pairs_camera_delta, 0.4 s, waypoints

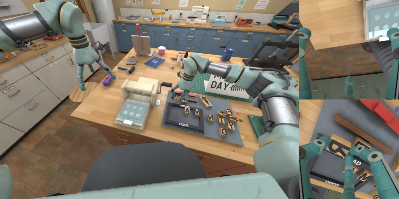R 211 -20 665, 0 66 75, 97 18 -15, 30, tips 0 -49 147, 8 5 148, -9 5 147. L -261 -107 491, 0 66 75, 100 -7 6, 142, tips 0 82 147, 71 -41 147, -71 -41 147. Base. Camera 563, 0 -66 -75

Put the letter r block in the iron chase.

R: position x=-3 y=+32 z=-36 rotation rx=+0.1 ry=+29.2 rz=+33.3 grip=-15 thumb thumb_x=+0 thumb_y=+8 thumb_z=-1 index index_x=+0 index_y=-4 index_z=-1 middle middle_x=+1 middle_y=-5 middle_z=-1 | L: position x=+0 y=+0 z=+0 rotation rx=-0.1 ry=+0.0 rz=+0.0 | base forward=+0 left=+0 turn_left=+0.0
